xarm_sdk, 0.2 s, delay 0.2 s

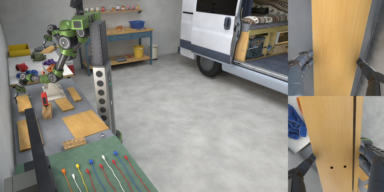R 577 -422 417, 0 0 -100, -100 -5 0, 103, tips 0 -58 145, 12 61 147, -12 61 147. L 655 153 48, -3 5 -100, 82 57 0, 103, tips 0 59 146, 12 -61 147, -12 -61 147. Base. Camera -676 2058 1045, 7 -90 -43, -100 -8 -1
right.set_servo_cartesian([576.7, -421.5, 417.0, 180.0, -0.1, -87.4])
right.set_gripper_position(691)
right.move_thumb(0.0, -58.3, 145.4)
right.move_index(11.5, 61.4, 146.7)
right.move_middle(-11.5, 61.3, 146.8)
left.set_servo_cartesian([654.7, 152.5, 47.5, 180.0, -3.3, 125.0])
left.set_gripper_position(691)
left.move_thumb(0.0, 59.1, 145.8)
left.move_index(11.5, -60.6, 146.9)
left.move_middle(-11.5, -60.6, 146.8)
base.move(0.0, 0.0, 0.0)

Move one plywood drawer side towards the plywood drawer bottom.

right.set_servo_cartesian([576.7, -421.5, 417.9, 180.0, -0.2, -87.4])
right.set_gripper_position(592)
right.move_thumb(0.0, -3.8, 135.4)
right.move_index(11.5, 15.2, 143.7)
right.move_middle(-11.5, 15.1, 143.8)
left.set_servo_cartesian([655.6, 151.8, 28.1, 180.0, -3.5, 125.0])
left.set_gripper_position(593)
left.move_thumb(0.0, 5.6, 137.1)
left.move_index(11.5, -15.5, 142.9)
left.move_middle(-11.5, -14.5, 142.9)
base.move(0.0, -0.1, 0.0)
